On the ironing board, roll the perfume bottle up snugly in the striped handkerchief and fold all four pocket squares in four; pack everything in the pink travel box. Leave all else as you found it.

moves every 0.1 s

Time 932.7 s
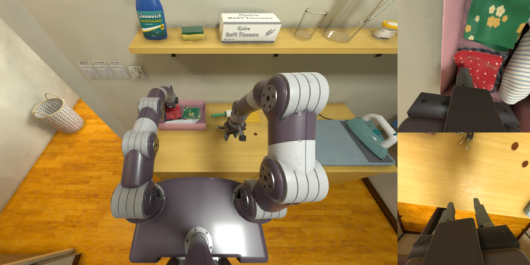C558 R541659342499600500594501533046e544546299 L454683424500593537501537407000e452599340 E500557

hold
L507499504502500500500
L514498508505500500500
L515499508506500500500
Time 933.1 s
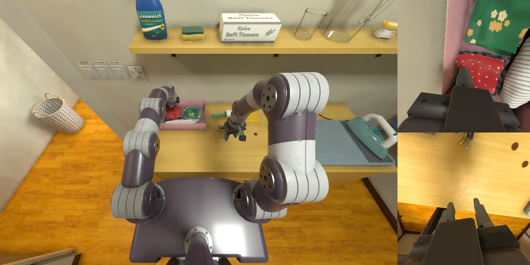C558 R541659342499600500594500533046e544546299 L457683426500592540501540408000e454600340 E500557

L512499506506500500500
L506501504
L502502502
L501506500
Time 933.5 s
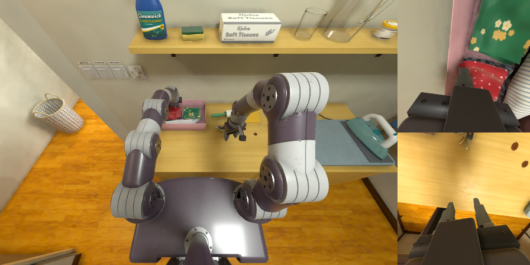C558 R541659342499600500594501533046e544546299 L460684428500589545501545411000e456601340 E500557

L501509500
L501513500
L501515500
L501517499
